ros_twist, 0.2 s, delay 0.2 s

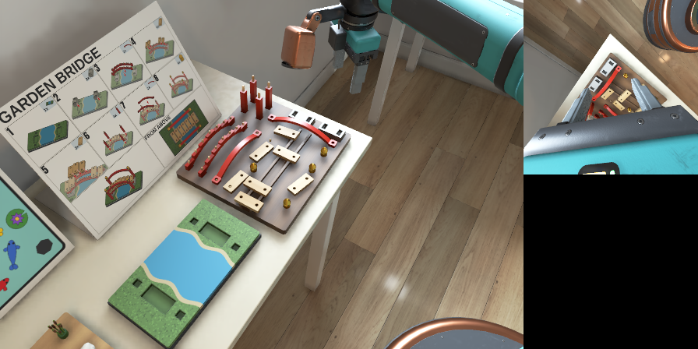R 525 -421 197, 0 0 -100, -63 77 0, 72. Camera 427 311 786, 22 -58 -79, -94 -35 -1

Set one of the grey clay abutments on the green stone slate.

twist: {linear: {x: 0.015, y: -0.010, z: -0.121}, angular: {x: 0.02, y: -0.03, z: 0.71}}
gripper: {position: 0.072}
